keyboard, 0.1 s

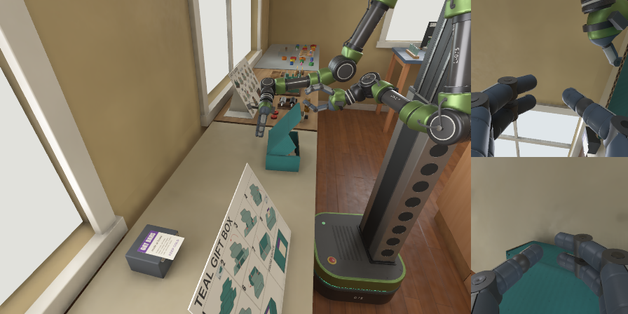R 96 582 1036, -21 85 -48, 2 49 87, 12, tips 0 -15 146, 12 14 147, -12 14 146. L 281 392 987, -99 -9 12, -9 100 1, 26, tips 0 22 146, 12 -21 147, -12 -21 147. Base. Camera 1554, -2 57 82, 100 3 0

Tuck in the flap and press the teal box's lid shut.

R> d2 f7 s5 e1 L> a2 f7 w1 e1 x10
